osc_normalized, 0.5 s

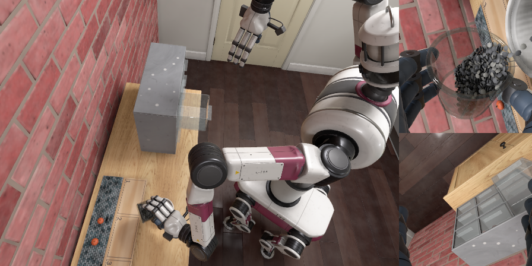R 458 49 501, 0 0 -100, 0 100 0, 126, tips 0 -75 145, 23 74 147, 0 74 147, -23 74 147. L 444 584 108, 97 5 -23, -23 26 -94, 64, tips 0 43 145, 23 -36 146, 0 -38 147, -23 -38 147. Camera 217 742 1040, 26 -49 -84, -80 -59 9

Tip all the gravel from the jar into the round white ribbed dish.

[0.000, 0.000, 0.000, 0.000, 0.000, 0.000, -1.00, 0.000, 0.000, 0.000, 0.000, 0.000, 0.000, 0.000, 0.000, 0.000, 0.000, 0.000, 0.000, -0.003, -0.039, -0.013, 0.255, 0.016, -0.060, 0.23, 0.000, 0.000, 0.000, 0.000, 0.000, 0.000, 0.000, 0.000, 0.000, 0.000, 0.000, 0.000]
